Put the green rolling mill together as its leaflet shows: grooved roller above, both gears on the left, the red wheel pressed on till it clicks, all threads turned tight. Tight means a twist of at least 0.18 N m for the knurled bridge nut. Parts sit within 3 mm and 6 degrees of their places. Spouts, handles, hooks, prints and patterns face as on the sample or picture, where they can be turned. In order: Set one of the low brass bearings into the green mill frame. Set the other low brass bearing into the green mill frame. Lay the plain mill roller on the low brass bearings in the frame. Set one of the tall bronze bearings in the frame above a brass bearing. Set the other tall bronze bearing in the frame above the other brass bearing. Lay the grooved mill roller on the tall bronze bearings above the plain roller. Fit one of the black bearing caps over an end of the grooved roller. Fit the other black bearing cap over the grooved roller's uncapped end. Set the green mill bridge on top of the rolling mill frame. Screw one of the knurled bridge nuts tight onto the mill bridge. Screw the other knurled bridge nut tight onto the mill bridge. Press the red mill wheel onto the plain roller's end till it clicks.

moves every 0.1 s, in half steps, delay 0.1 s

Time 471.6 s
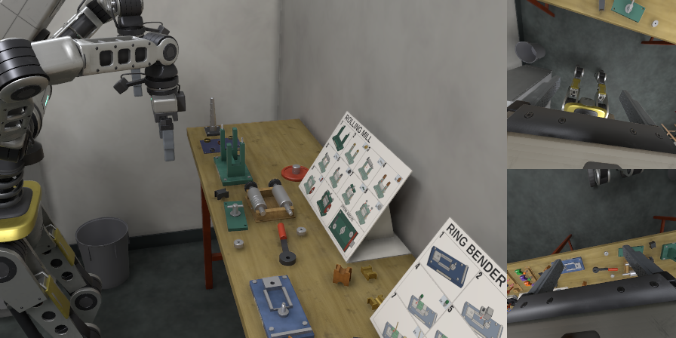C527 R454617505500600500475500597110e405558452 L423608578500600500526500403110e390564640

hold
B503500502
B512500507
B523500514
B534501521
B544501527
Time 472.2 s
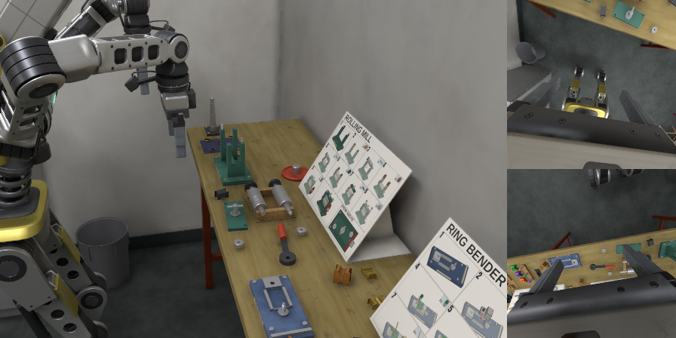C527 R464617511500600500471500596110e417558457 L430608583500600500529500404110e394564645

B552501532
B558502536
B563502538
R501500504 B565502539
L501500502 B564503539
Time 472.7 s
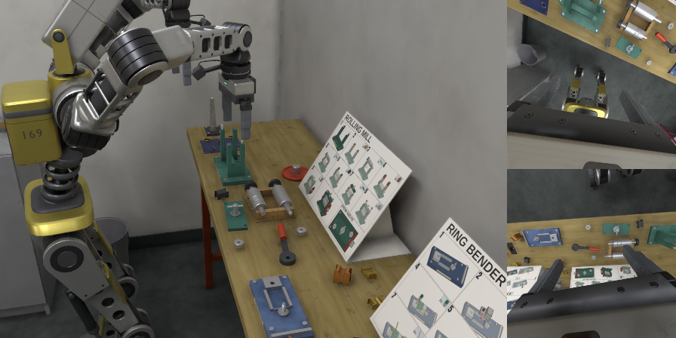C527 R499617539500600500458500591110e460558478 L455608605500600500542500409110e411564661

B562503538
B558502536
B551501532
B543501527
B534501521
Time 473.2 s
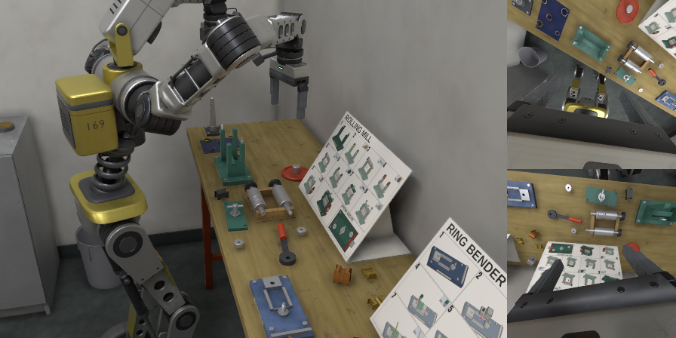C527 R527617569500600500447500585110e497558504 L476608629500600500554500416110e424564678

B524501515
R497498497 B512500508
hold
hold
R499500498
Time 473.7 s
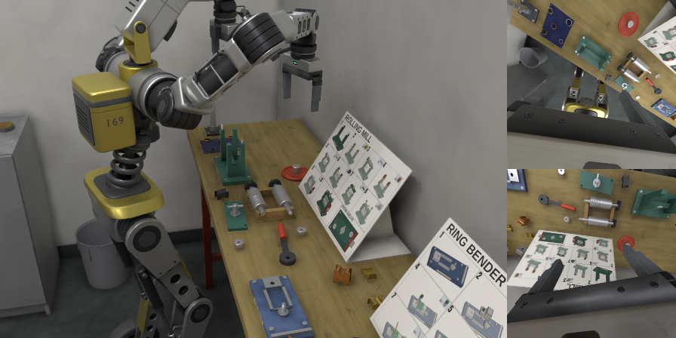C527 R532617575500600500444500583110e504558509 L479608634500600500556500417110e427564682

hold
hold
L499500498
hold
hold
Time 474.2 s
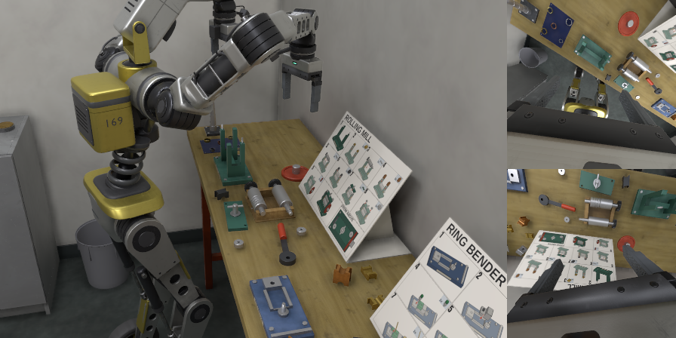C527 R533617575500600500444500583110e504558509 L479608634500600500556500417110e427564682

hold
R505510482500506500460 L488502516
R513522461502514501460 L475506535
R521534439504522501460 L462510555
R527542423504530501470 L452512571
R526544421504534501500 L447514579e424530546
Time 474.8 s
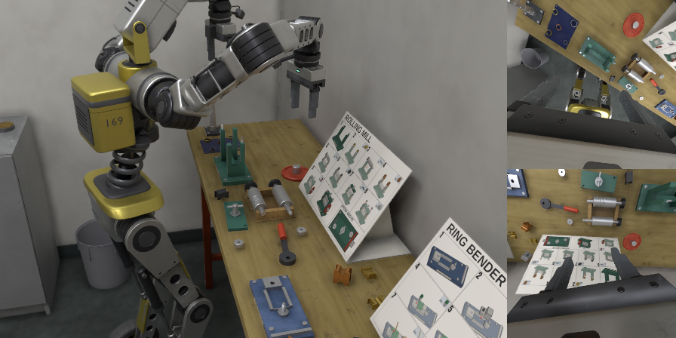C527 R536623565500600502455498589053e503565498 L473609643500600500556500417110e417569691

R525542424505536503500 L443514582e418530539
R524540428505536503500 L444514584e419536535
R523538430503536503500 L445514581e421538528
R522538433503536503500 L445514581
R522536435503538503500e483570459 L443514582
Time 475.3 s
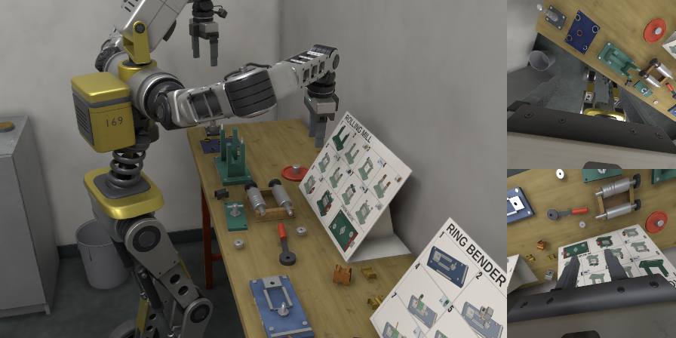C527 R543634545498600508488492599047e499585482 L458613666500600499556499417110e394579700

R521534439504536505500e478548467 L445514581
R521534439504536505500e470508478 L445514581
R521534439504536505500 L445512581
R519532438504536505500 L448512576
R519532438504536505500 L461510558
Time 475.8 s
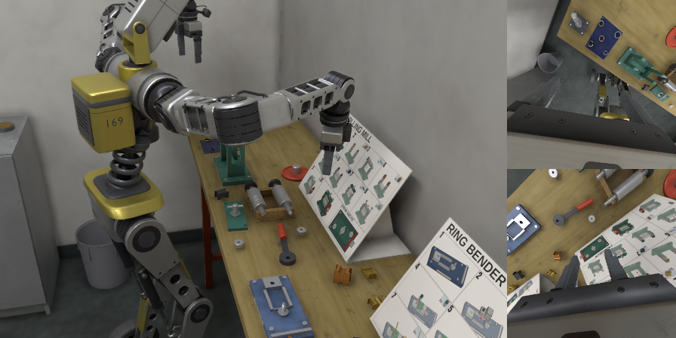C527 R548644528497599514523487597047e492587476 L442617689500600499556499417110e376591701

R519532440504536505500 L474506539
R522534441504536507500 L487502521
R522534441504536507500
R522536441502534508500
R522538443502534508500 L502500499
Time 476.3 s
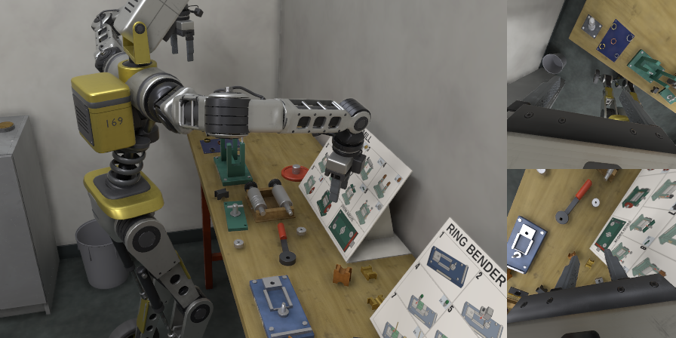C527 R554653512497598519555486582047e490586475 L437618696500600500556500417110e372594701

R523542445504536507500
R527546446504536507500
R531552451503534510500
R537558462503534510500
R545566482505534509500
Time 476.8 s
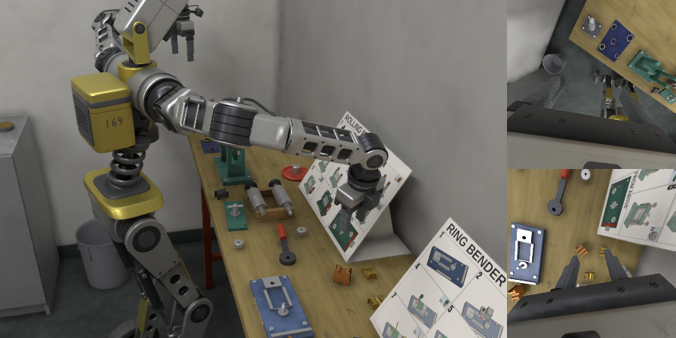C527 R561666497496597524580489559047e496595476 L438618696500600500556500417110e372594701

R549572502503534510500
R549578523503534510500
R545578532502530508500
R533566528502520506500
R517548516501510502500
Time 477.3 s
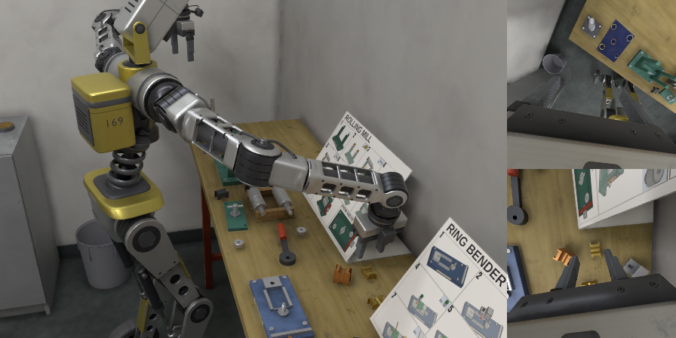C527 R574687500495595529595495532047e507620485 L438618696500600500556500417110e372594701

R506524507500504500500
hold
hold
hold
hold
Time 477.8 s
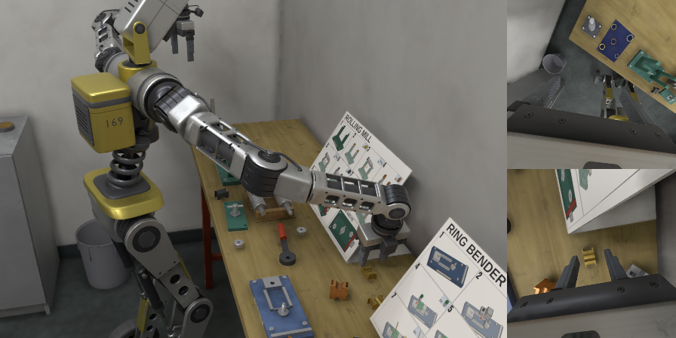C527 R575691502495595530596496529047e508622486 L438618696500600500556500417110e372594701

hold
R496518493
R492536488500502500500
R493540492
R499532496
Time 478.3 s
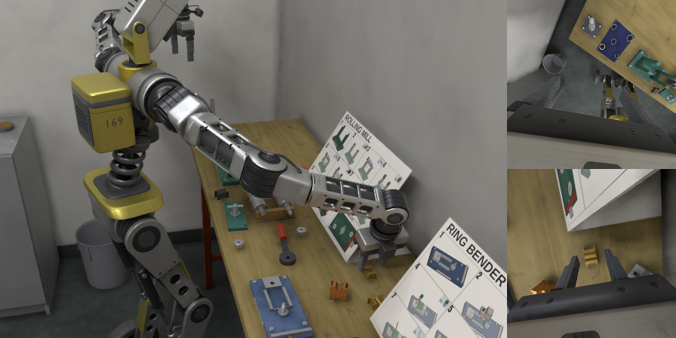C527 R574696500495595530596496528047e507624486 L438618696500600500556500417110e373594701

R500518500
hold
hold
R500500500500500500474
hold
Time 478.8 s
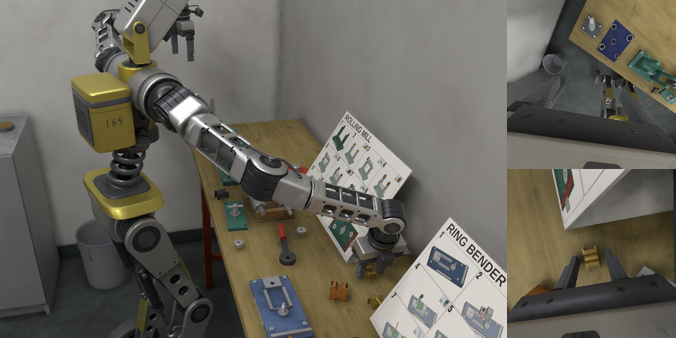C527 R574699500495595530596496528044e508626487 L438618696500600500556500417110e372594701

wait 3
R500500500500500500496
hold
hold
R500480500
R498454501
R495426506
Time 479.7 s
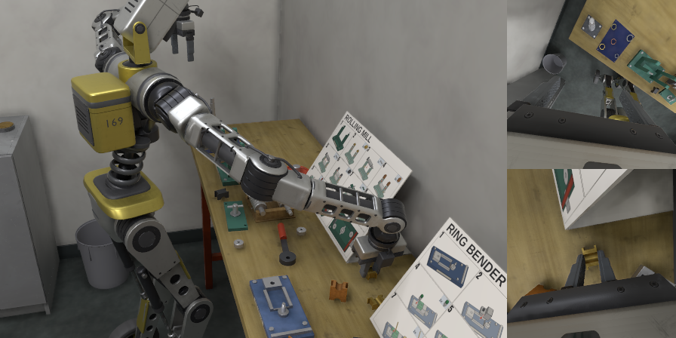C527 R574696500495595530596496528024e507623486 L438618696500600500556500417110e373594701

R490408516498496501500
R483404528498490499500
R474410539498486499500
R466422552499482498500
R459434565499480498500
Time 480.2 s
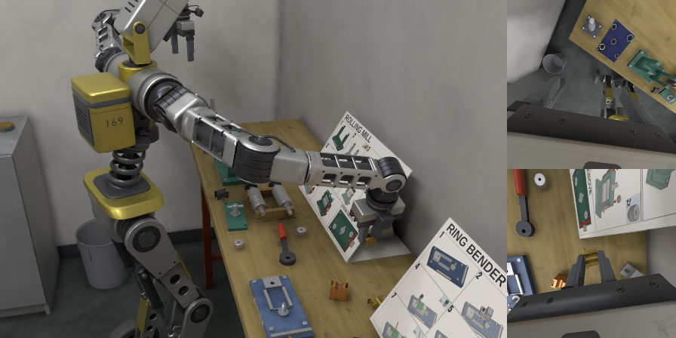C527 R569673507494596527593495536024e502607479 L438618696500600500556500417110e373594701

R452450575498478499500
R448464583498478499500
R446476585498476499500
R446484585498476501500
R445490588498474501500
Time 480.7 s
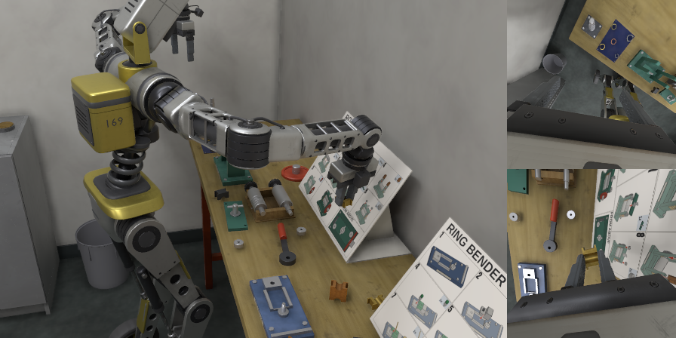C527 R556662529491597522583495555024e500604478 L438618696500600500556500417110e373594701

R445492588498474499500
R447490587498474499500
R447490587498472501500e536558535
R445492588498470501500e542558550
R445490588498470501500e543562558
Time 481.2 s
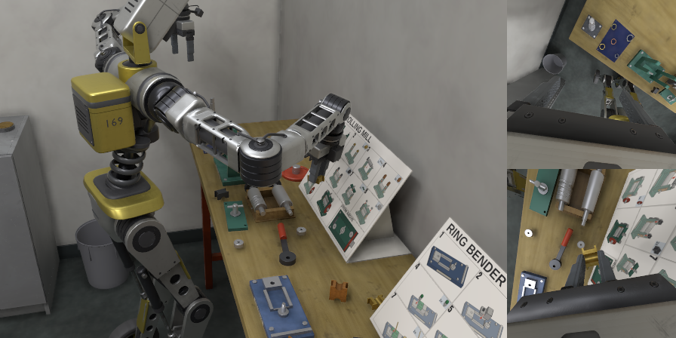C527 R541659553486598517566496575024e509618487 L438618696500600500556500417110e372594701

R445492588499472502500e544558570
R445492588499472502500e545534574
R445490588501470502500e545508574
R444490586501470502500e543492573
R444490586501472502500e539490582
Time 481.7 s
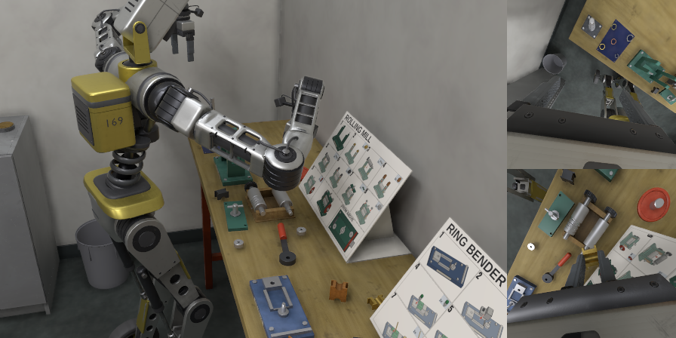C527 R525657578481598511543498590024e522626507 L438618696500600500556500417110e372594701

R445490588501472502500e536484585
R445492588501472504500e530484593
R444490586501472504500e525478595
R444490586501474504500e517482597
R445490588501474504500e509482600
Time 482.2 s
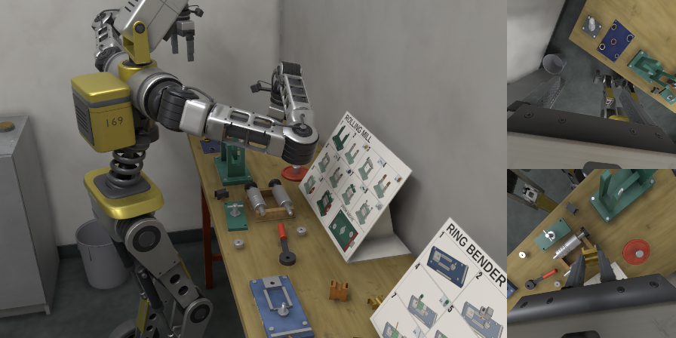C527 R510654602477597505517499599024e530621533 L438618696500600500556500417110e372594701

R445490588501474504500e502476602
R445490588501476504500e493482600
R444492586501478504500
R444494586503478503500
R447496587503480503500
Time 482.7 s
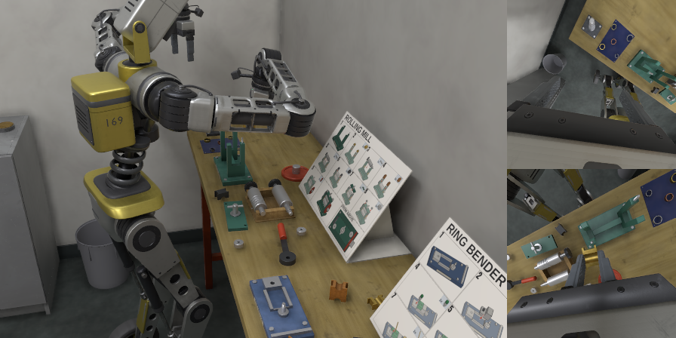C527 R495652626473596499493499600024e527617562 L438618696500600500556500417110e372594701

R447500587501480504500
R446512585501482504500
R452524577502486501500
R469532551502492501500
R486534523
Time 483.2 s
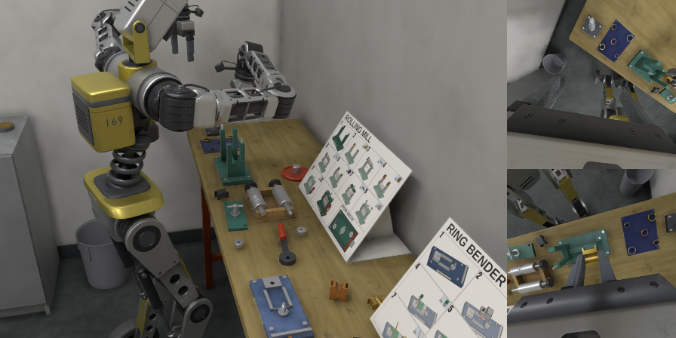C527 R481655648471596495477498597024e515617583 L438618696500600500556500417110e372594701

R498524507
hold
R500500500
hold
hold
R500516500
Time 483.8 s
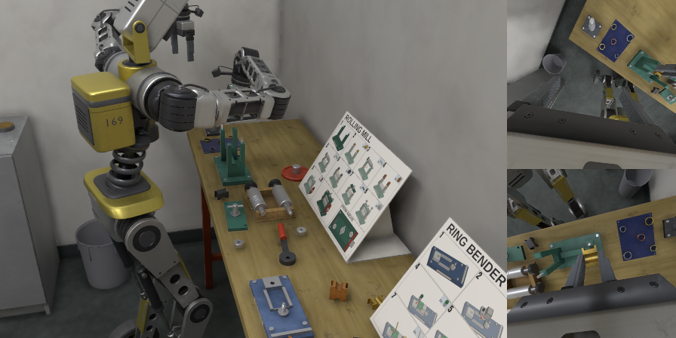C527 R480659650471595495477498597024e515618584 L438618696500600500556500417110e372594701

R500532500502500499500
R501532502
R500526500
R500526500
R500530500
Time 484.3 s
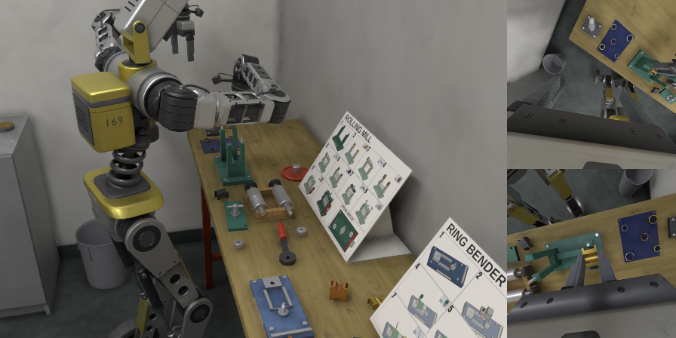C527 R480666650471596496477497597024e514622583 L438618696500600500556500417110e372594701

R500542500
R500552500498500501500
R500556500
R500554500498500499500
R500544500
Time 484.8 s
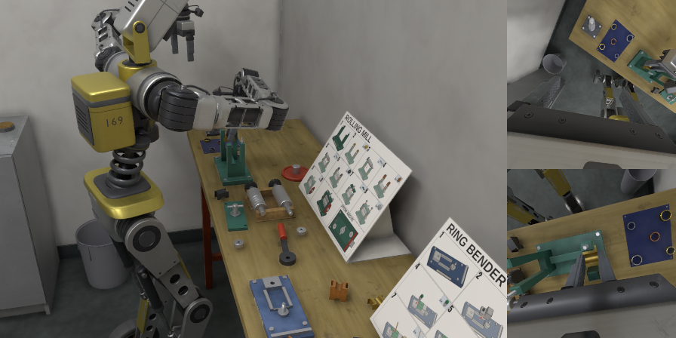C527 R480679650471595495477498597024e513629583 L438618696500600500556500417110e372594701

R500530500
R500514500
hold
hold
R500500500500500500512
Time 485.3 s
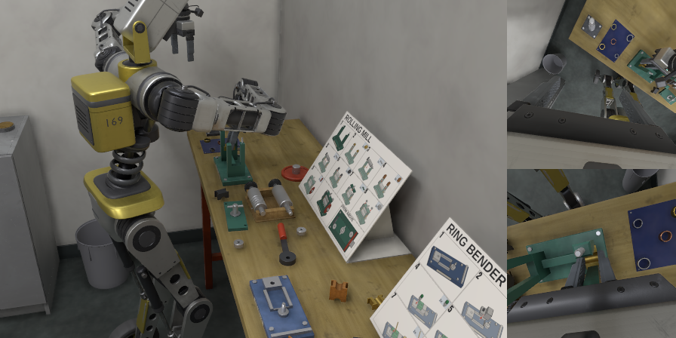C527 R480685650471596495477498597024e512630583 L438618696500600500556500417110e372594701

hold
hold
hold
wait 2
R500478500500500500510
R500452500
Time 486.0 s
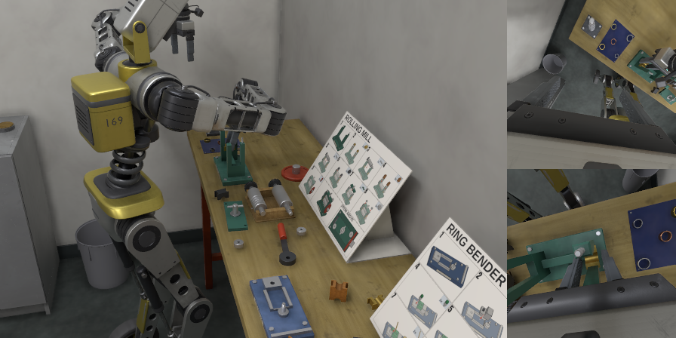C527 R480684650471596494477499597046e512630583 L438618696500600500556500417110e372594701

R500424500
R501406498
R503398495
R508402485498502501500
R522424456493514498500
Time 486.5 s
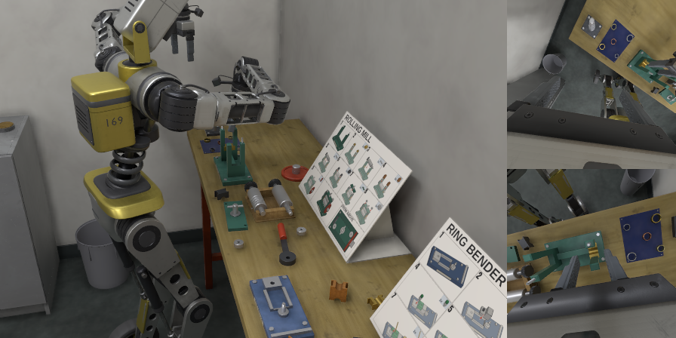C527 R481661649471596495477498597046e516618583 L438618696500600500556500417110e372594701

R539450428490524495500
R547478413489530493500e549478420
R548496410489534493500e546482411
R547508413488534493500e537492414
R544514418488534493500e528498419
